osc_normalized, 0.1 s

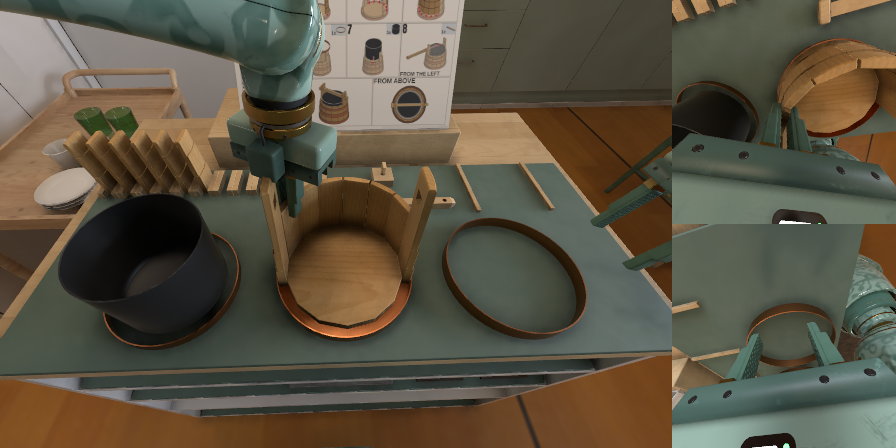R 408 -395 103, 0 33 -94, -100 0 0, 60. L 464 54 129, -4 7 -100, -44 -90 -4, 9. Base. Camera 202 -3 413, 62 -2 -78, -3 -100 0

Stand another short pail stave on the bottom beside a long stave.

[0.000, 0.000, 0.000, 0.000, 0.000, 0.000, -0.09, 0.000, 0.000, 0.000, 0.000, 0.000, 0.000, 1.00, 0.000, 0.000, 0.000]
